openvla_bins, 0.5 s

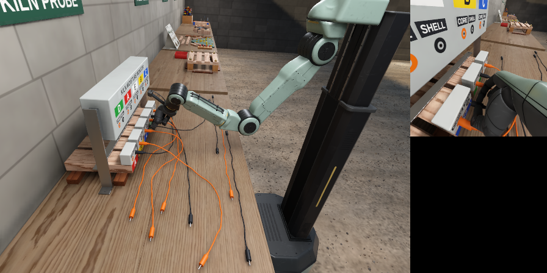R -251 -42 1071, -52 80 30, -4 -37 93, 0, tips 23 42 128, 26 68 132, 8 54 76, -13 51 68. Base. Camera 622, 6 -84 -53

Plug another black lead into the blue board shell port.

125 128 128 128 128 128 0 130 137 122 130 120 121 128 128 128 128 128 128 128 128 128
